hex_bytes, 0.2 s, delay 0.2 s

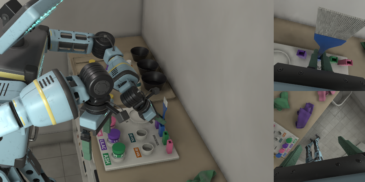R -77 753 807, 0 100 0, -37 0 -93, 110. L 160 1094 1321, 68 71 17, 25 -1 -97, 11. Base. Camera 1194, 3 58 81, 100 -4 0

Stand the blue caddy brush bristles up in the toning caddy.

800800800800800800000800800800800800800C57800800800
